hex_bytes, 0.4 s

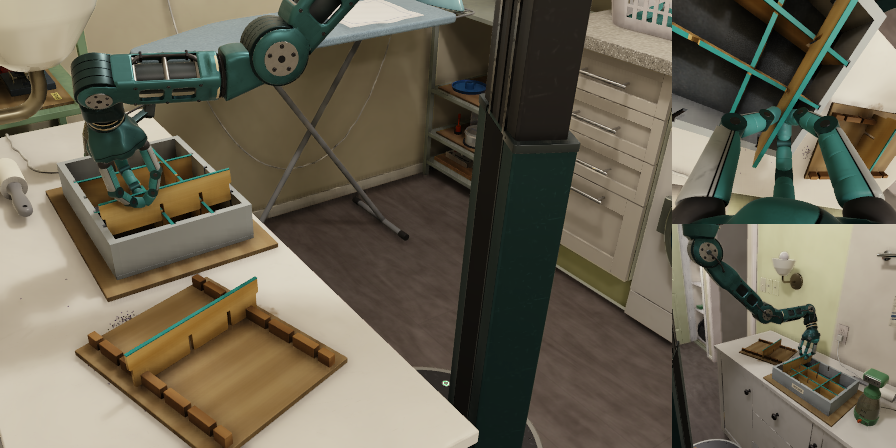R -328 576 1052, 23 97 5, 53 -8 -85, 0, tips 0 -12 153, 5 3 151, -6 3 149. Base. Camera 689, 0 51 86, 100 0 0

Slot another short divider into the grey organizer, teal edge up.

7CC7EC8AF800800800CC6800800800800800800800800800800800800
